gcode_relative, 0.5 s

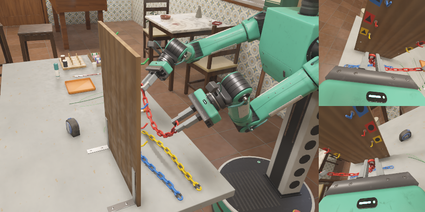R 759 94 248, 71 46 -54, 33 -89 -32, 20. L 692 357 245, 83 1 -55, 19 -95 26, 20. Base. Camera 900 1014 713, -19 -84 -51, -98 20 4

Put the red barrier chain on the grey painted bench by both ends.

T1 G91 G1 X-66.9 Y-54.2 Z-60.6 A-5.6 B0.3 C11.3 S0.0
T2 G91 G1 X-80.8 Y-20.8 Z-60.4 A3.1 B2.8 C-6.6 S0.0
